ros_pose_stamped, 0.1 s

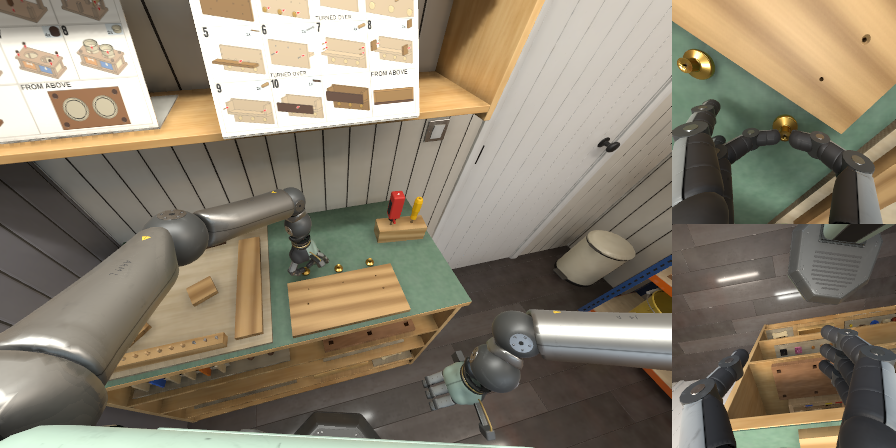R 256 -281 903, -1 0 -100, -18 98 0, 83, tips 0 -51 145, 23 50 147, 0 50 146, -23 50 147. L 602 129 899, 0 -1 -100, -71 71 0, 8, tips 0 14 129, 23 -78 145, 0 -11 131, -23 -78 145. Base. Head 2 47. Camera 135 2 1641, 68 3 -73, 4 -100 0
right_pose: {position: {x: 0.2561, y: -0.2807, z: 0.9033}, orientation: {x: 0.091, y: -0.996, z: -0.002, w: 0.004}}
right_gripper: {position: 0.0834}
right_thumb: {thumb_x: 0.0000, thumb_y: -0.0513, thumb_z: 0.1453}
right_index: {index_x: 0.0230, index_y: 0.0496, index_z: 0.1466}
right_middle: {middle_x: 0.0000, middle_y: 0.0498, middle_z: 0.1464}
right_ring: {ring_x: -0.0230, ring_y: 0.0496, ring_z: 0.1467}
left_pose: {position: {x: 0.6025, y: 0.1288, z: 0.8986}, orientation: {x: 0.384, y: -0.924, z: 0.003, w: 0.004}}
left_gripper: {position: 0.0080}
left_thumb: {thumb_x: 0.0000, thumb_y: 0.0144, thumb_z: 0.1289}
left_index: {index_x: 0.0230, index_y: -0.0781, index_z: 0.1453}
left_middle: {middle_x: 0.0000, middle_y: -0.0113, middle_z: 0.1307}
left_ring: {ring_x: -0.0230, ring_y: -0.0784, ring_z: 0.1448}
base: {forward: 0.0000, left: 0.0000, turn_left: 0.000}
head: {pan: 0.040, tilt: 0.820}

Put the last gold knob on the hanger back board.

right_pose: {position: {x: 0.2561, y: -0.2808, z: 0.9032}, orientation: {x: 0.091, y: -0.996, z: -0.001, w: 0.004}}
right_gripper: {position: 0.0835}
right_thumb: {thumb_x: 0.0000, thumb_y: -0.0509, thumb_z: 0.1448}
right_index: {index_x: 0.0230, index_y: 0.0496, index_z: 0.1464}
right_middle: {middle_x: 0.0000, middle_y: 0.0496, middle_z: 0.1467}
right_ring: {ring_x: -0.0230, ring_y: 0.0496, ring_z: 0.1465}
left_pose: {position: {x: 0.6008, y: 0.1288, z: 0.8937}, orientation: {x: 0.384, y: -0.924, z: 0.003, w: 0.004}}
left_gripper: {position: 0.0000}
left_thumb: {thumb_x: 0.0000, thumb_y: 0.0087, thumb_z: 0.1257}
left_index: {index_x: 0.0230, index_y: -0.0778, index_z: 0.1454}
left_middle: {middle_x: 0.0000, middle_y: -0.0030, middle_z: 0.1264}
left_ring: {ring_x: -0.0230, ring_y: -0.0785, ring_z: 0.1447}
base: {forward: 0.0000, left: -0.0001, turn_left: 0.000}
head: {pan: 0.038, tilt: 0.820}
